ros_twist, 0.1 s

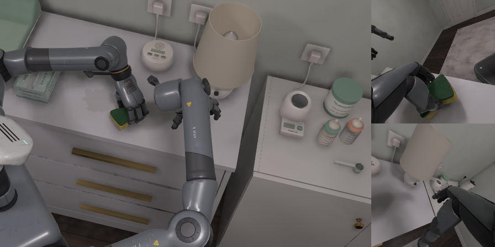R 605 36 207, 0 0 -100, 100 0 0, 96, tips 17 -13 122, 29 106 124, 6 107 125, -18 107 121. L 498 218 60, 0 0 -100, -10 100 0, 42, tips 16 -16 124, 26 -74 125, 6 -74 125, -15 -76 121. Camera 36 -552 1410, 37 40 -84, 83 -54 11

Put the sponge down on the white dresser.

right_twist: {linear: {x: -0.004, y: -0.003, z: 0.003}, angular: {x: 0.00, y: 0.00, z: 0.00}}
right_gripper: {position: 0.096}
right_thumb: {thumb_x: 0.000, thumb_y: 0.000, thumb_z: 0.000}
right_index: {index_x: 0.000, index_y: 0.000, index_z: 0.000}
right_middle: {middle_x: 0.000, middle_y: 0.000, middle_z: 0.000}
right_ring: {ring_x: 0.000, ring_y: 0.000, ring_z: 0.000}
left_twist: {linear: {x: 0.161, y: -0.132, z: -0.013}, angular: {x: 0.00, y: 0.00, z: 0.00}}
left_gripper: {position: 0.027}
left_thumb: {thumb_x: 0.000, thumb_y: 0.000, thumb_z: 0.000}
left_index: {index_x: 0.000, index_y: 0.000, index_z: 0.000}
left_middle: {middle_x: 0.000, middle_y: 0.000, middle_z: 0.000}
left_ring: {ring_x: 0.000, ring_y: 0.000, ring_z: 0.000}
